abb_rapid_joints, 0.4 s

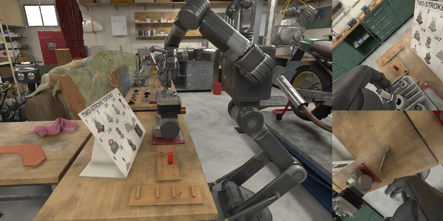R joints 101 71 -107 82 -33 89 -100, 412 -304 262, -26 97 0, 2 1 -100, 66, tips 15 6 124, 24 87 125, 6 88 126, -10 40 66, -21 39 59. L joints 133 -1 -118 94 123 -101 164, 382 34 292, 0 0 -100, -3 -100 0, 13, tips 15 -34 124, 24 -64 125, 6 -61 125, -10 -43 56, -22 -41 51. Torso joints 295. Base. Camera 364 1035 499, 3 -94 -33, -100 -3 -2
T_ROB_R: MoveAbsJ [101.4,70.8,-107.2,81.6,-33.0,88.5,-100.4], vmax, fine, tool0;
T_ROB_R: g_MoveTo 66.2;
T_ROB_R: Set_thumb [15.2,6.1,124.5];
T_ROB_R: Set_index [23.5,86.9,125.3];
T_ROB_R: Set_middle [6.2,87.6,125.5];
T_ROB_R: Set_ring [-9.6,40.4,65.7];
T_ROB_R: Set_little [-21.1,38.8,59.1];
T_ROB_L: MoveAbsJ [132.9,-1.0,-118.1,94.3,123.1,-100.9,164.4], vmax, fine, tool0;
T_ROB_L: g_MoveTo 13.0;
T_ROB_L: Set_thumb [14.6,-34.4,123.9];
T_ROB_L: Set_index [23.7,-63.5,125.3];
T_ROB_L: Set_middle [6.1,-61.2,124.5];
T_ROB_L: Set_ring [-10.3,-42.6,56.3];
T_ROB_L: Set_little [-21.7,-41.4,51.4];
Set_torso [295.1];
Set_base [0.0,0.0,0.0];

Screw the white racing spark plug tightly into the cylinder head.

T_ROB_R: Set_thumb [14.5,5.6,124.7];
T_ROB_R: Set_middle [6.2,87.9,125.5];
T_ROB_R: Set_ring [-9.7,40.1,64.9];
T_ROB_R: Set_little [-20.8,38.8,59.1];
T_ROB_L: MoveAbsJ [131.4,-1.3,-118.8,95.3,122.0,-99.4,165.8], vmax, fine, tool0;
T_ROB_L: g_MoveTo 0.0;
T_ROB_L: Set_thumb [16.6,-49.3,118.9];
T_ROB_L: Set_index [21.8,-52.5,121.6];
T_ROB_L: Set_middle [6.0,-56.3,122.2];
T_ROB_L: Set_ring [-10.6,-42.1,55.7];
T_ROB_L: Set_little [-21.0,-40.8,51.8];
